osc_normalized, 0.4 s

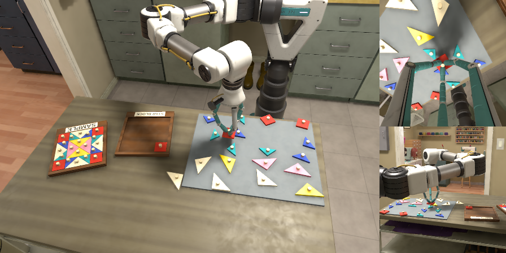R 528 -179 67, 0 0 -100, -92 -40 0, 7, tips 0 -9 198, 8 5 199, -9 5 199. Base. Camera 1143 -126 758, -65 -21 -73, -23 97 -7

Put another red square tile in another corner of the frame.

[0.170, -0.593, -0.001, -0.007, 0.008, 0.083, 1.00, 0.000, 0.000, 0.000, 0.000, 0.000, 0.000, 0.000, 0.000, 0.000, 0.000, 0.000, 0.000]
